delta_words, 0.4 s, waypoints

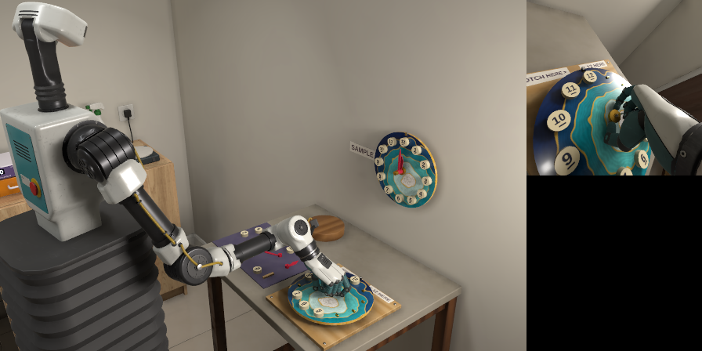R 157 895 1155, 0 100 0, 88 0 -48, 15, tips 17 26 108, 20 67 108, 6 45 63, -10 43 56, -22 41 52. Base. Camera 1729, -1 41 91, 100 4 0

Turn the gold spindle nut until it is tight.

R right 1 ccw 30 open 5t499496498i497503500m500499510r501498508l501499506 B500500500
